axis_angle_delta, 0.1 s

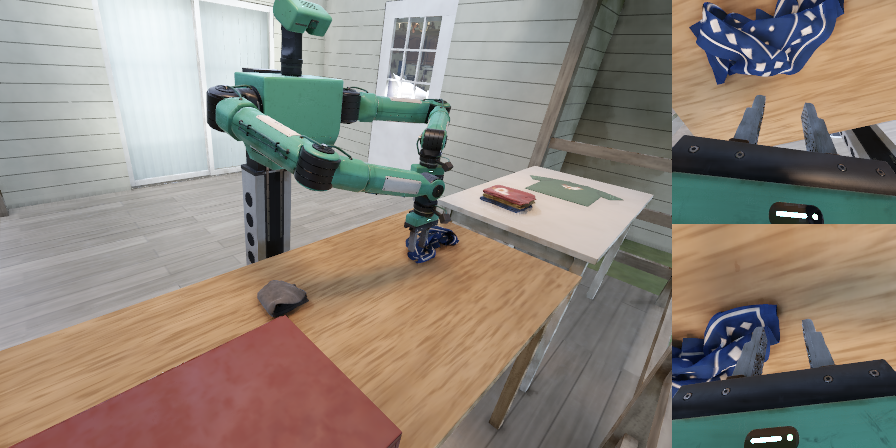R 568 159 869, -1 2 -100, -8 -100 -2, 40. L 463 300 974, 0 -1 -100, -44 -90 0, 41. Base. Camera 1084 -690 1391, -66 61 -44, 65 75 7

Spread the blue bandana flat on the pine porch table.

right position: 0.5 1.7 -1.2; rotation: 0.29 -0.93 0.24 0.8
left position: -0.3 -0.2 -2.5; rotation: 0.00 -0.01 1.00 22.8
base: 0.0 0.0 0.0
